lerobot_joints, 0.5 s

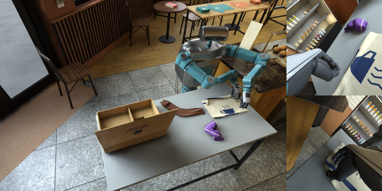R joints 82 -20 -93 83 34 -98 99, 429 180 16, 0 0 -100, 100 0 0, 34, tips 15 23 124, 21 75 124, 4 70 125. L joints 108 34 -104 100 62 -53 54, 594 88 82, 0 0 -100, -91 42 0, 0, tips 14 -41 122, 22 -50 125, 5 -49 124. Torso joints 198. Base. Camera 1227 -977 1162, -67 22 -70, 33 95 -2
{"right_j1.pos": 82.4, "right_j2.pos": -19.5, "right_j3.pos": -93.3, "right_j4.pos": 82.6, "right_j5.pos": 33.7, "right_j6.pos": -98.3, "right_j7.pos": 99.3, "right_grip.pos": 36, "right_thumb_x.pos": 15.0, "right_thumb_y.pos": 23.3, "right_thumb_z.pos": 124.0, "right_index_x.pos": 20.8, "right_index_y.pos": 74.7, "right_index_z.pos": 124.5, "right_middle_x.pos": 4.0, "right_middle_y.pos": 70.1, "right_middle_z.pos": 125.1, "left_j1.pos": 108.2, "left_j2.pos": 33.5, "left_j3.pos": -103.6, "left_j4.pos": 100.4, "left_j5.pos": 62.1, "left_j6.pos": -53.1, "left_j7.pos": 54.3, "left_grip.pos": 0, "left_thumb_x.pos": 14.2, "left_thumb_y.pos": -41.5, "left_thumb_z.pos": 122.1, "left_index_x.pos": 22.1, "left_index_y.pos": -49.5, "left_index_z.pos": 125.0, "left_middle_x.pos": 4.6, "left_middle_y.pos": -48.5, "left_middle_z.pos": 124.5, "t1.pos": 197.7, "forward.pos": 0.0, "left.pos": 0.0, "turn_left.pos": 0.0}

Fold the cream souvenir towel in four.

{"right_j1.pos": 82.4, "right_j2.pos": -19.5, "right_j3.pos": -93.3, "right_j4.pos": 82.8, "right_j5.pos": 33.7, "right_j6.pos": -98.5, "right_j7.pos": 99.5, "right_grip.pos": 4, "right_thumb_x.pos": 16.0, "right_thumb_y.pos": 42.7, "right_thumb_z.pos": 120.4, "right_index_x.pos": 20.8, "right_index_y.pos": 64.9, "right_index_z.pos": 124.2, "right_middle_x.pos": 4.0, "right_middle_y.pos": 61.7, "right_middle_z.pos": 124.0, "left_j1.pos": 108.2, "left_j2.pos": 33.5, "left_j3.pos": -103.6, "left_j4.pos": 100.4, "left_j5.pos": 62.1, "left_j6.pos": -53.1, "left_j7.pos": 54.3, "left_grip.pos": 0, "left_thumb_x.pos": 15.1, "left_thumb_y.pos": -41.9, "left_thumb_z.pos": 123.9, "left_index_x.pos": 21.5, "left_index_y.pos": -51.1, "left_index_z.pos": 126.0, "left_middle_x.pos": 4.1, "left_middle_y.pos": -50.6, "left_middle_z.pos": 125.6, "t1.pos": 197.6, "forward.pos": 0.0, "left.pos": 0.0, "turn_left.pos": 0.0}
